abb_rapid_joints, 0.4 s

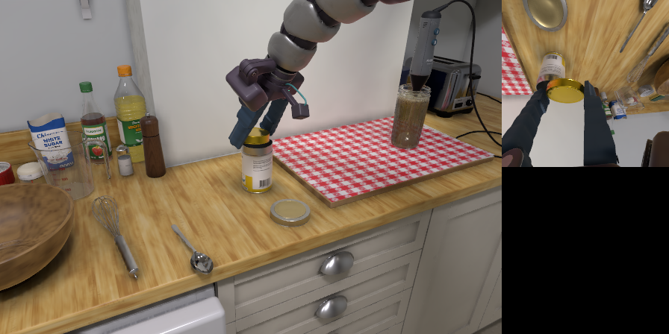R joints 10 16 10 14 -11 14 0, 752 -289 173, 50 -15 -85, 38 92 6, 85. Torso joints 237. Camera 467 406 493, 31 -83 -46, -94 -34 -1
MoveAbsJ [9.7,15.9,10.4,14.2,-11.1,14.1,0.4], vmax, fine, tool0;
g_MoveTo 84.8;
Set_torso [236.6];

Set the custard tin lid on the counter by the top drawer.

MoveAbsJ [8.0,14.5,9.8,18.0,-10.7,11.0,-0.6], vmax, fine, tool0;
g_MoveTo 75.2;
